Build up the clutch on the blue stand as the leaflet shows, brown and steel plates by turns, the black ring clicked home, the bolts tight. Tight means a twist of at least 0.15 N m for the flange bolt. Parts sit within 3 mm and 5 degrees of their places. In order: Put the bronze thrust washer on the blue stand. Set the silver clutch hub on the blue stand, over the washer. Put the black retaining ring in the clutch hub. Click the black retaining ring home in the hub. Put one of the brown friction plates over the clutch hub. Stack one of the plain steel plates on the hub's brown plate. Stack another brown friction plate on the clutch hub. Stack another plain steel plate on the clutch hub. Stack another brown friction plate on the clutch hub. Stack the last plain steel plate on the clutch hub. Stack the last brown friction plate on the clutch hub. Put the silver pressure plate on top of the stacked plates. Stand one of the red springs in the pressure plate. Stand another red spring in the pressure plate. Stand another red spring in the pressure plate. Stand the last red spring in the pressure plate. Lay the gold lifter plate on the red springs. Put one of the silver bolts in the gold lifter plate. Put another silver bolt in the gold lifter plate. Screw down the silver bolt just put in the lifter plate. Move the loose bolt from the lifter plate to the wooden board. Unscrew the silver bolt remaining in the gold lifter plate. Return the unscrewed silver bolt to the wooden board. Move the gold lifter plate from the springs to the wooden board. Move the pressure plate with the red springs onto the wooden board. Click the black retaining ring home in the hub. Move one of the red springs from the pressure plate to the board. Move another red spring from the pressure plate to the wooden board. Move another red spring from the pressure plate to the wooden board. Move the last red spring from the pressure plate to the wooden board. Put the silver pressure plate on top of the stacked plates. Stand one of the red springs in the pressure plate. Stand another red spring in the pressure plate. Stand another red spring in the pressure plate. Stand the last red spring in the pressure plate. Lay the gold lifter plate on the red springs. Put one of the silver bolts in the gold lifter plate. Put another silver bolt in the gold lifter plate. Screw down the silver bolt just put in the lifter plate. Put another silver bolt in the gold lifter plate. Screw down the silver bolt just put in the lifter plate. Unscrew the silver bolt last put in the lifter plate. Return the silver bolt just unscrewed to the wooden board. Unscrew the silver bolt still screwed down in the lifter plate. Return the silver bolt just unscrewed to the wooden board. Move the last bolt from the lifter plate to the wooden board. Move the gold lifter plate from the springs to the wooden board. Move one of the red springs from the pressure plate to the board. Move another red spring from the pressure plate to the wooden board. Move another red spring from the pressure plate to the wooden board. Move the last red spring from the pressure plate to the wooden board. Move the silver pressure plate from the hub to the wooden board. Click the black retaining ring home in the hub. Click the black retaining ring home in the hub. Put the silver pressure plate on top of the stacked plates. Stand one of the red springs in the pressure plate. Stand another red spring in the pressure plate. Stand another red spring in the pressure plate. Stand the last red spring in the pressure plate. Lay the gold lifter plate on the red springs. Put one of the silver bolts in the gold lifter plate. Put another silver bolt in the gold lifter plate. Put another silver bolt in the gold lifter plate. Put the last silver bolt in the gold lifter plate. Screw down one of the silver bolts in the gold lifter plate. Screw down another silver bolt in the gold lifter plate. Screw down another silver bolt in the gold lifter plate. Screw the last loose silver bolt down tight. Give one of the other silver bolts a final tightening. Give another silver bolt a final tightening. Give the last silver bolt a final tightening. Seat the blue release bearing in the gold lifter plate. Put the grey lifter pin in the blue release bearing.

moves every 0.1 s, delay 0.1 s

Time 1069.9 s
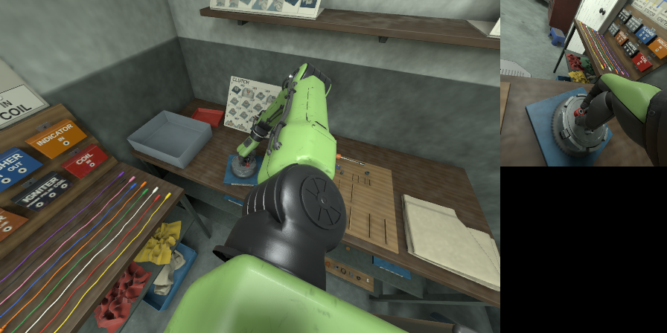C552 R500658377500600501413500451010t516529625i516563625m507545566r490541559e539554353 E434552

Rt499499500i499502500r500499505
Rm499500502r500499505
hold
Rm500500502
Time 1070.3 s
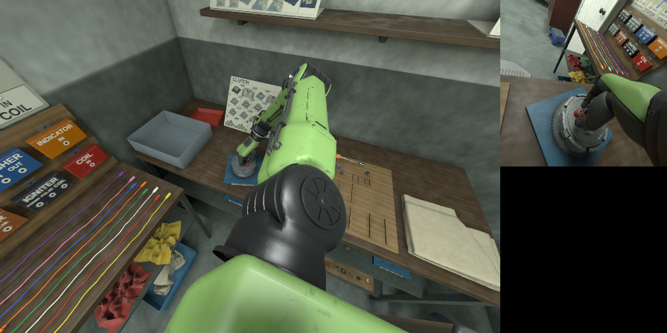C552 R500658377500600501413500451013t515527625i515566625m506544569r490540565e539554353 E434552

Rm500500502r500500501
Rm500500502
Rm500500502
Rm500500502
R500498500499499500500m500500502
R500493500497497501500
R503488501494497501500t500499500i500501500m500500502
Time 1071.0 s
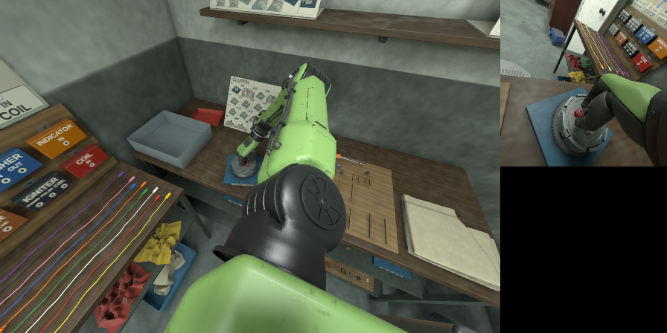C552 R500658377500600500413500451013t515527625i515566625m507544572r490540566e539554353 E434552

R508485500491498502500
R520488500491500502500
R536496499492503502500
R548503498494506501500
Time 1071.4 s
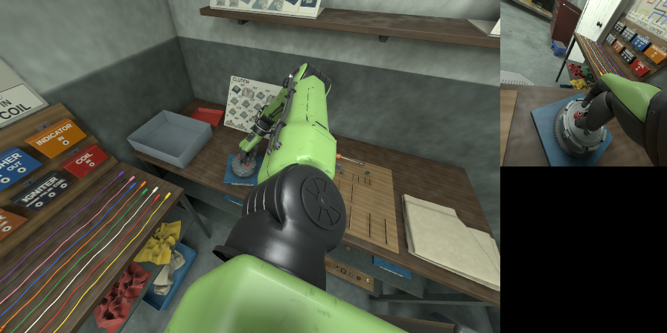C552 R504652377497599489415492449014t515526625i515567626m507544574r490540566e540554353 E434552

R552508500497508500500
R551510502500509499500
R550511503502510498500
R550511503503511498500
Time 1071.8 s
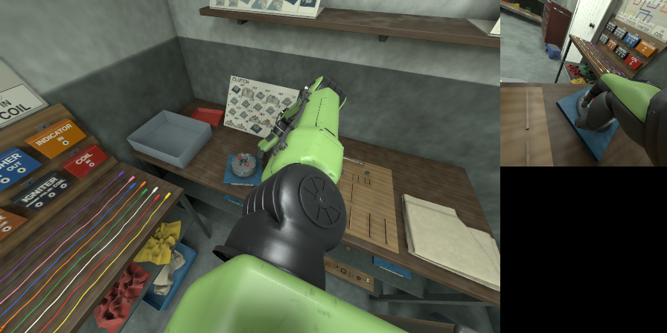C552 R525655377495599485410489459015t515526625i515567626m507544574r490540566e551560348 E434552

R551510502503512498500
R551509500503512497500
R551507497502512497500
R550505495502513498500
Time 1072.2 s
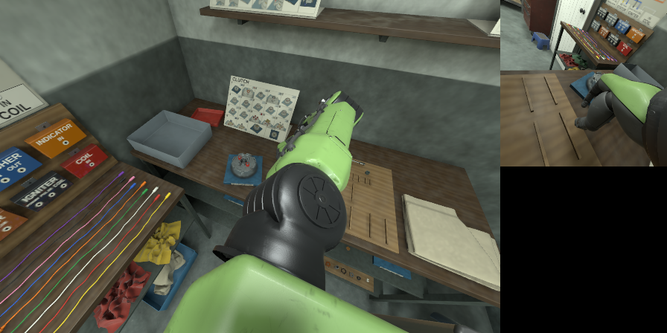C552 R547659378496599489403493475015t515526625i515567626m507544574r490540566e561566341 E434552

R550504494502514498500
R551504492502514498500
R550504489502515498500
R546506488502515498500
